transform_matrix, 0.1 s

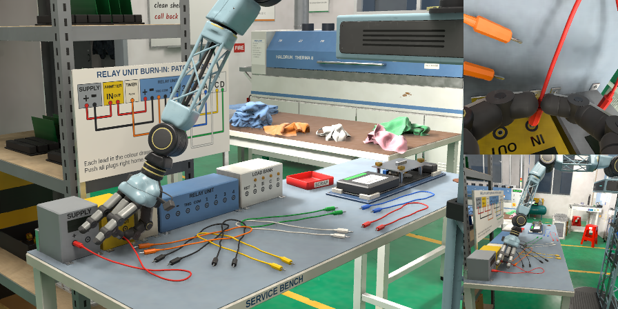R 724 418 41, 17 44 -88, -28 88 38, 2, tips 0 -15 158, 30 106 171, 0 10 160, -30 105 172. Base. Camera -629 1091 571, 78 -59 -21, -61 -79 -1
matrix: -0.943 -0.284 0.174 0.724 -0.185 0.880 0.438 0.418 -0.277 0.381 -0.882 0.041; gripper: 0.002; thumb: 0.000 -0.015 0.158; index: 0.030 0.106 0.171; middle: 0.000 0.010 0.160; ring: -0.030 0.105 0.172
base: 0.000 0.000 0.000

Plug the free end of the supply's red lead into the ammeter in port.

matrix: -0.941 -0.291 0.176 0.728 -0.190 0.879 0.437 0.418 -0.281 0.378 -0.882 0.042; gripper: 0.000; thumb: 0.000 0.001 0.147; index: 0.030 0.099 0.174; middle: 0.000 -0.015 0.142; ring: -0.030 0.108 0.170
